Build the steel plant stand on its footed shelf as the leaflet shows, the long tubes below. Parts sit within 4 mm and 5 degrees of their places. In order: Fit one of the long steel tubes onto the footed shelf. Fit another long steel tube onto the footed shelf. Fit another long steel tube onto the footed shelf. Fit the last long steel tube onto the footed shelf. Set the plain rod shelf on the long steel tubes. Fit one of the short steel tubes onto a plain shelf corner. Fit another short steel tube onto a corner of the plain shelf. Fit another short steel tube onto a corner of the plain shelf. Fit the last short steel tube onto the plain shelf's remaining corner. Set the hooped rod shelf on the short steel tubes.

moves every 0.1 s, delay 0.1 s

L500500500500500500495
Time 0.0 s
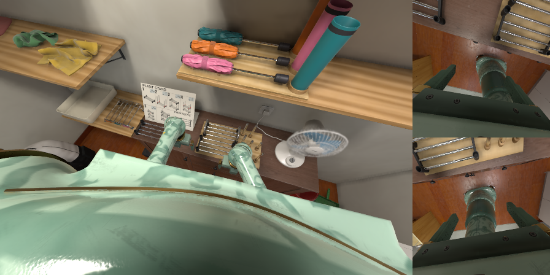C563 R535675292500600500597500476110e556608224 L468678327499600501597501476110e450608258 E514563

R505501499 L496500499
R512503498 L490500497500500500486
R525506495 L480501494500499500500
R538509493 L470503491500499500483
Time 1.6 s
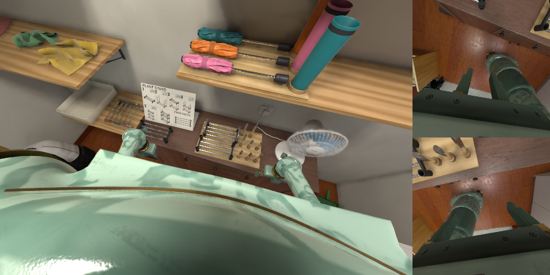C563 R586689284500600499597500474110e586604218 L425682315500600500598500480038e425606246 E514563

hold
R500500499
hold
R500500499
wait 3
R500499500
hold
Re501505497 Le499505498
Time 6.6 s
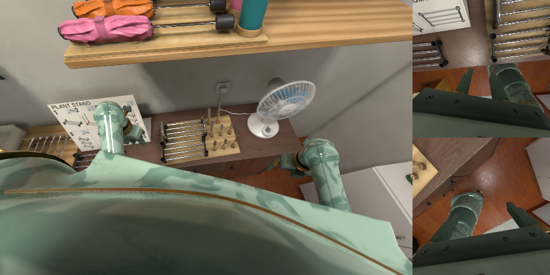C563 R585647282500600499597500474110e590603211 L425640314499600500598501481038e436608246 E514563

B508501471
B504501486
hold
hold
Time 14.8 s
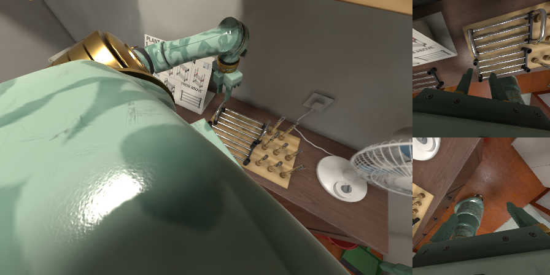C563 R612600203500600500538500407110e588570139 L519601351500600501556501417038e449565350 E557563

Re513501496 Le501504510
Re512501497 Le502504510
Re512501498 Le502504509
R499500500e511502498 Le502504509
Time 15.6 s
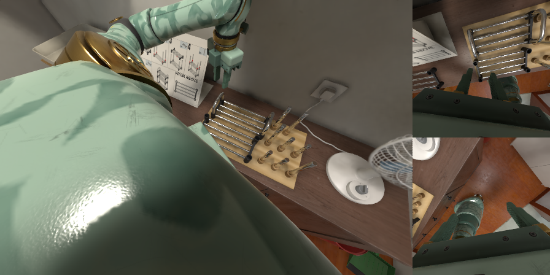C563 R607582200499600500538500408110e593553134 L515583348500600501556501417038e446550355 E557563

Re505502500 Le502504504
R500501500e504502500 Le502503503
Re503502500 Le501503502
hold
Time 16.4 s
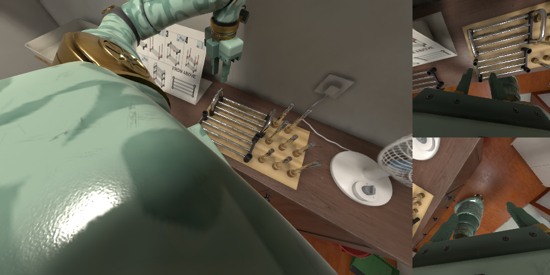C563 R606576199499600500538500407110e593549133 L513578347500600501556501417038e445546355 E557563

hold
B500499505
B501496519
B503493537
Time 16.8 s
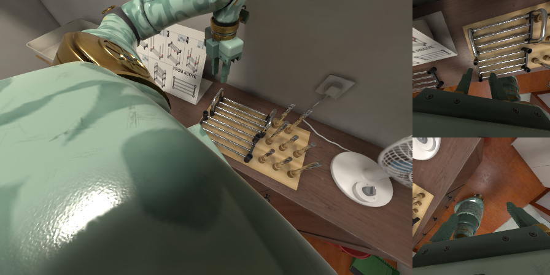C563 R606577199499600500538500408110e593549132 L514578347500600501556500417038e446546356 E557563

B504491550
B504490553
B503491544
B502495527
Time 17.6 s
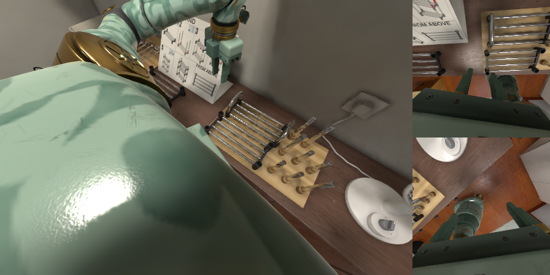C563 R606577199499600500538500408110e594549133 L514578347500600501556500417038e445546355 E557563

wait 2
E499499
E488485
E471463
E456445
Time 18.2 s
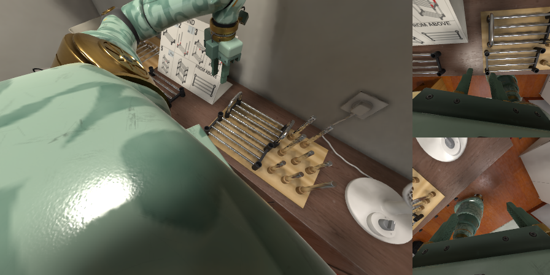C561 R607577201499600500540500408110e596549135 L511578347500600501558500419038e443546353 E556561

E455445
E469462
hold
hold
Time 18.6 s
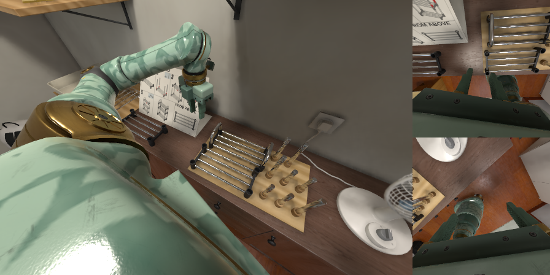C550 R610581214499600500554500416110e610553147 L492582343500600501570500429038e424551339 E547550

hold
hold
hold
hold
L502492499
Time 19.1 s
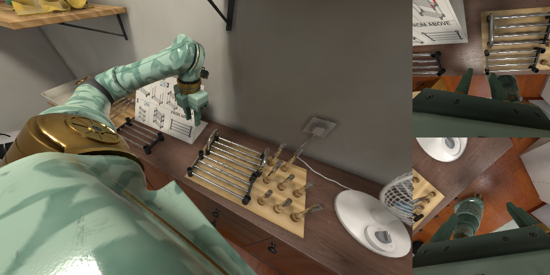C549 R610582216499600500556500417110e612554149 L490583342500600501572500430038e422551337 E546549

L505483498501500499500e505488505
L517475495502500498500e516486511
L529473491502501498500e530486517
L542480486502501498500e542488519
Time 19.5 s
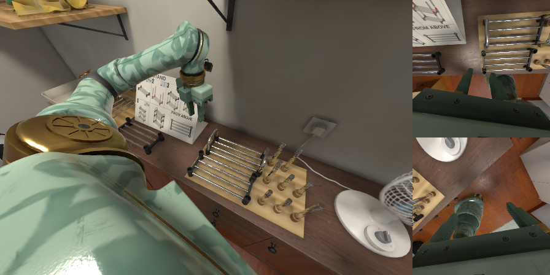C549 R610582216499600500556500417110e612554149 L497574340502600503571500430038e429546342 E546549

L549489483503500497500e547489517
L552496481503500496500e548489514
L552501480503501496500e550493510
L552504480504501495500
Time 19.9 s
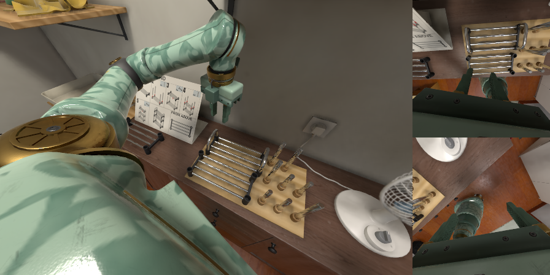C549 R610582216499600500556500417110e612554149 L519571332506600507571501429038e450541348 E546549

L552505479504501495500
L552507478503501495500
L552509478503501495500e553513493
L551512477503500495500e551517489
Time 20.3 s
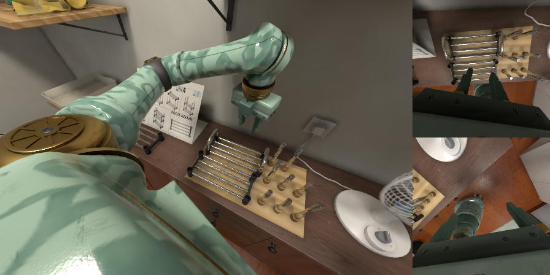C549 R610582216499600500556500417110e612554149 L538574324511599512570501429038e468542348 E546549

L549515477503500495500e548518485
L547520478504501495500e543522481
L543526480503501496500e538528478
L534532484502501496500
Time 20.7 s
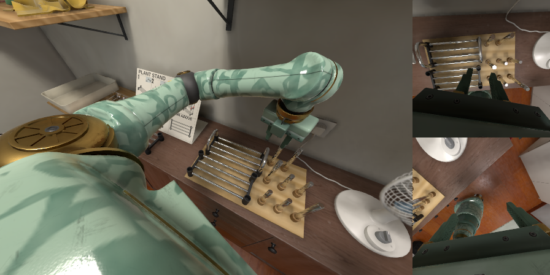C549 R610582216499600500556500417110e611554149 L561583314517597517570501428038e493552339 E546549

L523536489502500496500
L511530495501500497500
L503521498
L500511500
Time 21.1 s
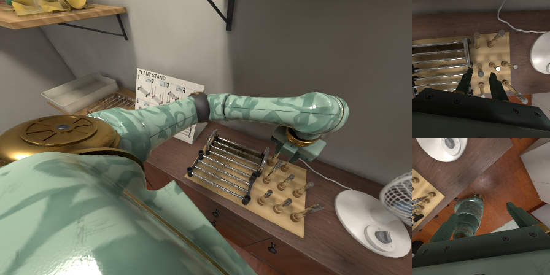C549 R610582216499600500556500417110e612554149 L568595311520596519569500428038e496563334 E546549

hold
L500500500
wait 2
L501507500e500509496
L502515500500500500495e499515493
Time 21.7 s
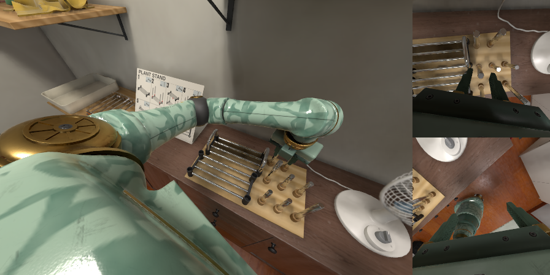C549 R610582216499600500556500417110e611554149 L568596311520596519569500428038e496564333 E546549

L502524501e497520491
L501530501500500500497
L500527500
L500518500
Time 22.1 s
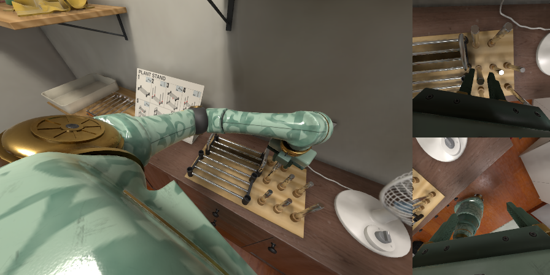C549 R610582216499600500556500417110e611554149 L569606311520596519569500428030e494572330 E546549

L500509500
hold
hold
L500499499500500500470
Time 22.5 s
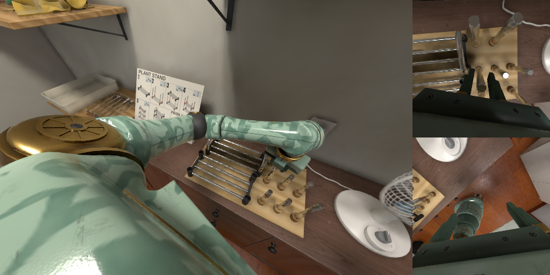C549 R610582216499600500556500417110e612554149 L569611311520596519569500428030e493575328 E546549

hold
hold
L499500500
hold
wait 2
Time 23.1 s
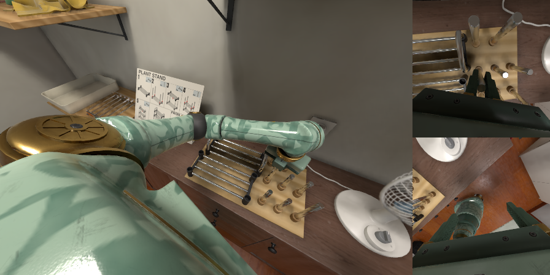C549 R610582216499600500556500417110e612554149 L569611311520596519569500428015e493575329 E546549

L500491500
L500482500
L499476500501499500500
L496473500
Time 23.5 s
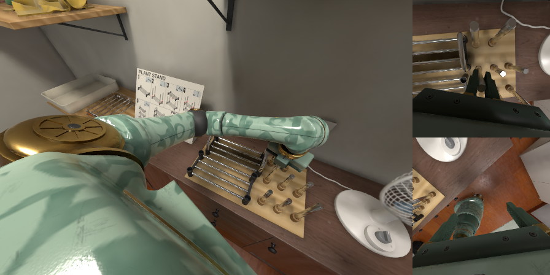C549 R610582216499600500556500417110e611554149 L569606311520596519569500428015e494573330 E546549

L487466504500497500500
L477461509499495500500e488470520
L466464516500494500500e476470523
L458471522500493500500e465472524
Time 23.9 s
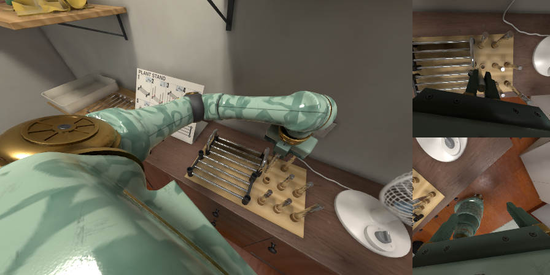C549 R610582216499600500556500417110e611554149 L562591314520596520573499432015e492562336 E546549

L454478527500492501500e458479521
L453484530499492501500
L453488531500492501500
L452490532500491501500
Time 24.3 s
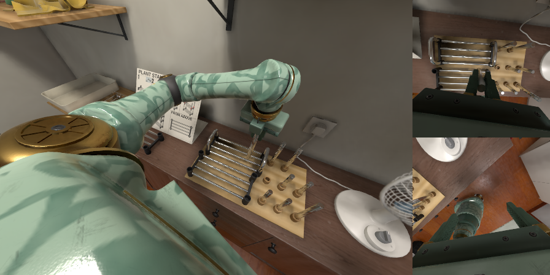C549 R610582216499600500556500417110e611554149 L540582327517596523581500441015e469551346 E546549

L451491532500491501500e445491504
L451492533500491500500e445494498
L451494533500490500500
L451494532500490501500
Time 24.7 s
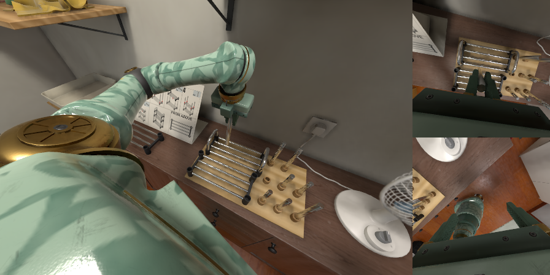C549 R610582216499600500556500417110e611554149 L522579340514596524587499451015e451549347 E546549

L451495530500490501500
L450495530500490501500
L450494530501490500500
L450494529501490500500
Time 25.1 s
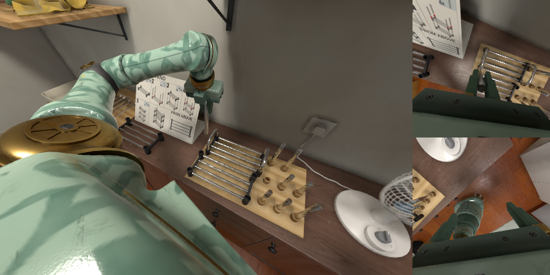C549 R610582216499600500556500417110e611554149 L498577355510596526594500467015e422541339 E546549

L449494527500490500500
L449494526500489500500
L449494525500489500500
L448494525500490501500
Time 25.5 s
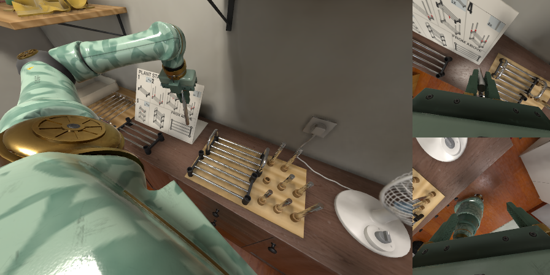C549 R610582216499600500556500417110e612554149 L479575365506596527598499480015e409533330 E546549

L447493524500490501500
L447493523501490500500
L448494523501490500500e484490477
L447495522500490500500
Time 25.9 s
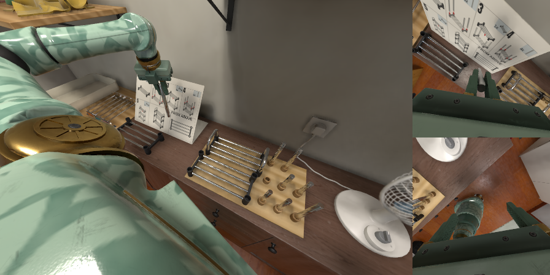C549 R610582216499600500556500417110e612554149 L453572377502596528600499496015e397522315 E546549

L447496522500490501500
L447496521501490501500
L447496520501490501500e495498491
L446497521500491500500e496503494
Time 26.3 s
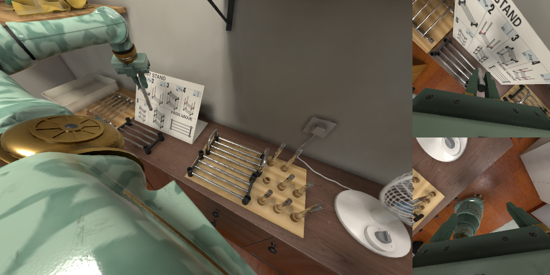C549 R610582216499600500556500417110e612554149 L430570386497596528599500511015e393520309 E546549

L446500521500491500500e498504498
L447503521500491501500e500505501
L448505521501492501500
L449510520501493501500
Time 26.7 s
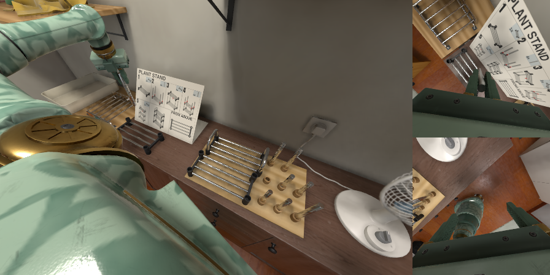C549 R610582216499600500556500417110e612554149 L410571394494596527597500523015e393522309 E546549

L452518520500493501500
L457526520500493500500
L468533516501494500500
L479536511501495501500
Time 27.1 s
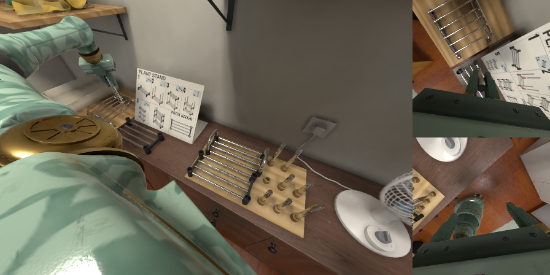C549 R610582216499600500556500417110e612554148 L388582403492596526594499533015e397527316 E546549

L490529505
L498520502
L502511500500499500500
hold
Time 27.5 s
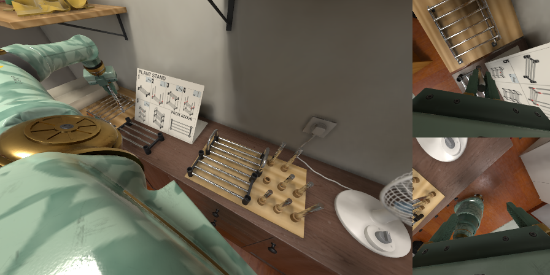C549 R610582216499600500556500417110e612554149 L385592404490596526593500536015e398529318 E546549

hold
hold
hold
L501506499
L502514497
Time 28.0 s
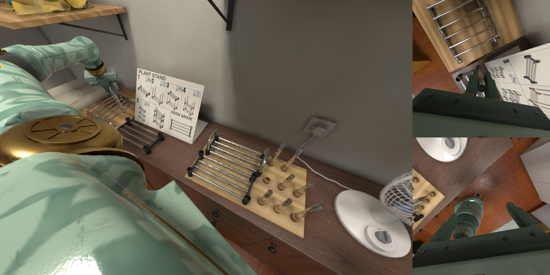C549 R610582216499600500556500417110e612554149 L386593404490596526593500537015e398529318 E546549

L502520497
L501522498
L501518499
L500513499
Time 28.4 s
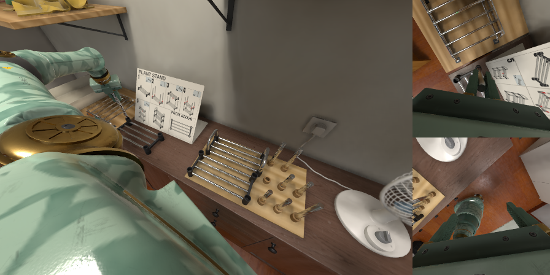C549 R610582216499600500556500417110e612554149 L386601403490596526593500536015e399530319 E546549

L500512499
L500512500
L500511500
L500509500
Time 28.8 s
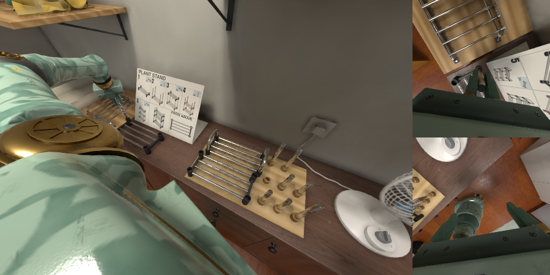C549 R610582216499600500556500417110e612554149 L386607403490596526593500536015e400531320 E546549

L500505500
L500505500
hold
hold
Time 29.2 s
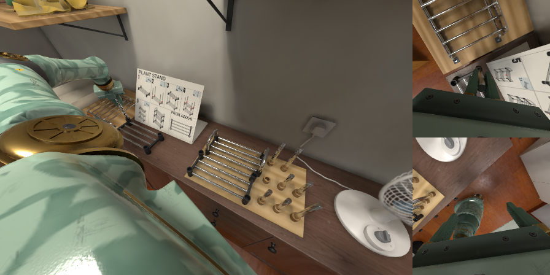C548 R610582216499600500556500417110e611554149 L386607403490596526593500537015e400531321 E546549

L500504500500501500524
L500503500
L500501501
hold
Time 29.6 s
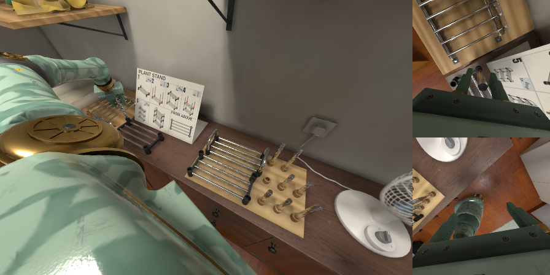C549 R610582216499600500556500417110e612554148 L386608403490596526593500536039e400531320 E546549

hold
hold
hold
hold
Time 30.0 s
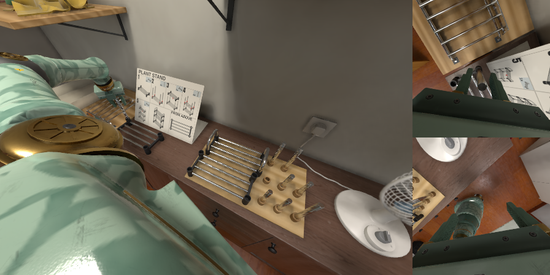C549 R610582216499600500556500417110e612554149 L386608403490596526593500536039e400531321 E546549

hold
hold
hold
hold
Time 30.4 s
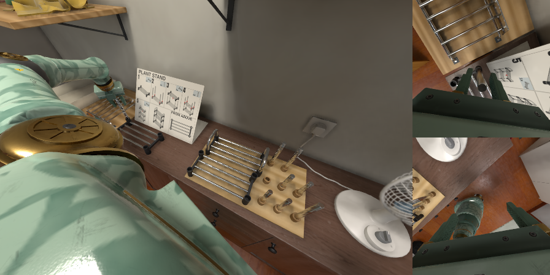C549 R610582216499600500556500417110e612554149 L386608403490596526593500536039e400531321 E546549

hold
hold
L500491499
L501482499500501500500
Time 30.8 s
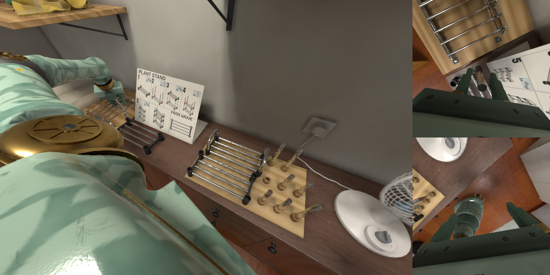C549 R610582216499600500556500417110e612554148 L386606403490596526593500536039e400531320 E546549

L505469497499503500500e493495490
L511460495499505500500
L521458490500506500500
L531462485500506500500
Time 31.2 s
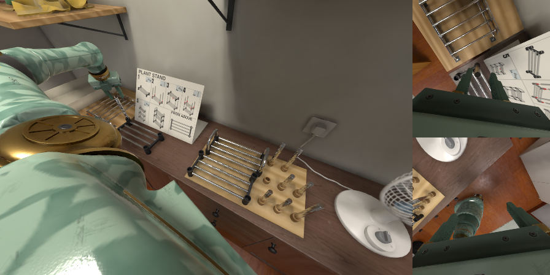C549 R610582216499600500556500417110e612554149 L391591401492596527595500530039e396527314 E546549

L541471482500506500500
L547481480500507500500
L551490479499508499500e495493489
L552495479499508499500e498496495
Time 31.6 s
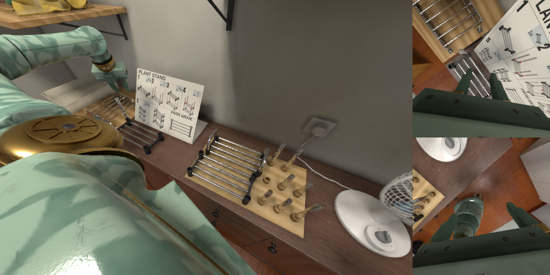C549 R610582216499600500556500417110e612554149 L410582393494596528598500520039e393522308 E546549

L553498479499509499500e500498499
L553499479499509500500e502499503
L554499480499509499500e504500507
L554500481499509499500e506502511
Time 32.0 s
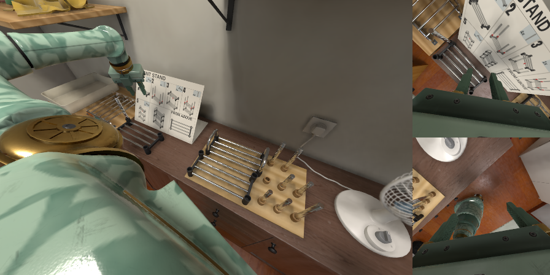C549 R610582216499600500556500417110e612554149 L430580385497596528600501509039e393521308 E546549

L554500481499509499500e508505515
L554499482499510500500e510507518
L554498482500510500500e513510521
L553498482500509499500
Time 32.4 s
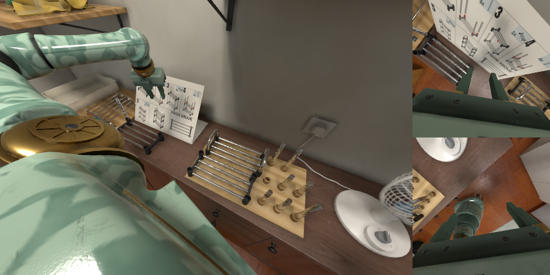C549 R610582216499600500556500417110e612554149 L453580377501596528600501495039e396523315 E546549

L553497483499510499500
L553497483499510500500
L553497483500510500500
L553496482500510499500
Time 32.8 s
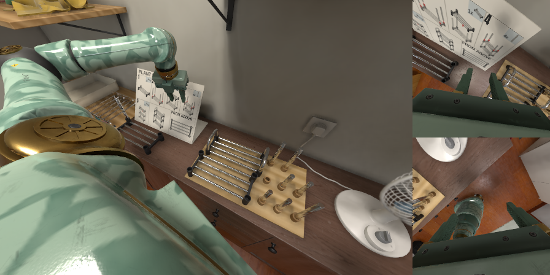C549 R610582216499600500556500417110e612554149 L479578369505596527598501479039e408532329 E546549

L553496482500510499500
L553496482500510500500
L553497482500510500500e549518525
L552497482499509500500
